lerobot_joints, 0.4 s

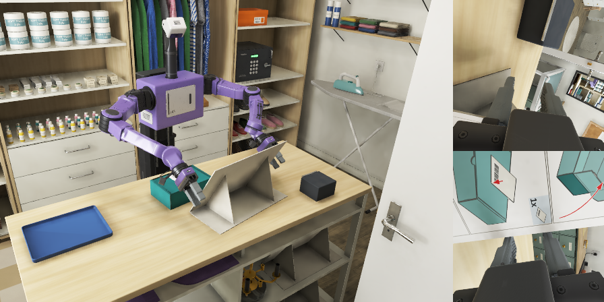R joints 94 59 73 79 -114 -34 -35, 734 -404 124, 82 -3 -58, 57 -2 82, 40. L joints 88 21 81 73 22 61 -33, 749 79 121, 81 -2 -58, 58 -2 81, 40. Torso joints 744. Base. Camera 1643 -1208 923, -62 65 -44, 71 71 4
{"right_j1.pos": 93.9, "right_j2.pos": 58.6, "right_j3.pos": 72.9, "right_j4.pos": 78.9, "right_j5.pos": -114.2, "right_j6.pos": -33.8, "right_j7.pos": -34.8, "right_grip.pos": 43, "left_j1.pos": 87.9, "left_j2.pos": 21.1, "left_j3.pos": 81.1, "left_j4.pos": 72.7, "left_j5.pos": 22.2, "left_j6.pos": 61.1, "left_j7.pos": -33.4, "left_grip.pos": 43, "t1.pos": 743.5, "forward.pos": 0.0, "left.pos": 0.0, "turn_left.pos": 0.0}

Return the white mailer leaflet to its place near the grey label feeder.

{"right_j1.pos": 92.2, "right_j2.pos": 57.0, "right_j3.pos": 75.1, "right_j4.pos": 79.4, "right_j5.pos": -117.1, "right_j6.pos": -36.0, "right_j7.pos": -31.0, "right_grip.pos": 43, "left_j1.pos": 87.6, "left_j2.pos": 17.6, "left_j3.pos": 81.1, "left_j4.pos": 69.6, "left_j5.pos": 22.0, "left_j6.pos": 61.3, "left_j7.pos": -33.1, "left_grip.pos": 43, "t1.pos": 743.3, "forward.pos": 0.0, "left.pos": 0.0, "turn_left.pos": 0.0}
